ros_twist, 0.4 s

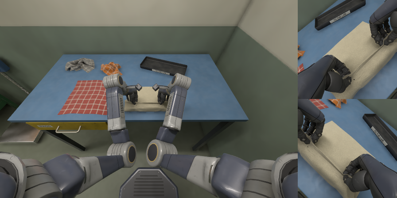R 514 -74 899, -27 11 -96, 94 24 -23, 0, tips 16 47 121, 21 58 125, 5 55 124, -12 53 122, -28 55 109. L 515 88 900, -27 -11 -96, -94 25 23, 0, tips 15 -46 122, 21 -56 126, 4 -54 125, -13 -50 121, -28 -52 110. Base. Head 0 52. Camera 108 0 1464, 61 0 -79, 0 -100 0

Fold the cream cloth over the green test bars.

right_twist: {linear: {x: 0.000, y: 0.000, z: 0.000}, angular: {x: 0.00, y: 0.00, z: 0.00}}
right_gripper: {position: 0.000}
right_thumb: {thumb_x: 0.000, thumb_y: 0.000, thumb_z: 0.000}
right_index: {index_x: 0.000, index_y: 0.000, index_z: 0.000}
right_middle: {middle_x: 0.000, middle_y: 0.000, middle_z: 0.000}
right_ring: {ring_x: 0.000, ring_y: 0.000, ring_z: 0.000}
right_little: {little_x: 0.000, little_y: 0.000, little_z: 0.000}
left_twist: {linear: {x: 0.000, y: 0.000, z: 0.000}, angular: {x: 0.00, y: 0.00, z: 0.00}}
left_gripper: {position: 0.000}
left_thumb: {thumb_x: 0.000, thumb_y: 0.000, thumb_z: 0.000}
left_index: {index_x: 0.000, index_y: 0.000, index_z: 0.000}
left_middle: {middle_x: 0.000, middle_y: 0.000, middle_z: 0.000}
left_ring: {ring_x: 0.000, ring_y: 0.000, ring_z: 0.000}
left_little: {little_x: 0.000, little_y: 0.000, little_z: 0.000}
cmd_vel: {linear: {x: 0.000, y: 0.000}, angular: {z: 0.000}}
head: {pan: 0.00, tilt: 0.00}
